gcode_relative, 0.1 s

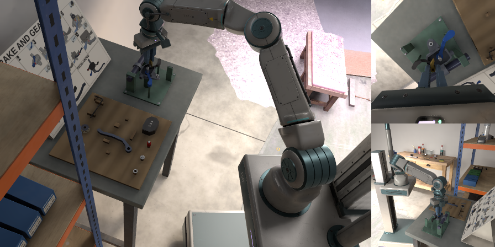R 481 -494 975, 0 -1 -100, 80 60 0, 11. Base. Camera 512 424 1861, -14 -58 -80, -99 4 14

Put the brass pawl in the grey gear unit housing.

G91 G1 X-1.2 Y-0.4 Z-1.5 A0.2 B-0.2 C0.0 S0.0
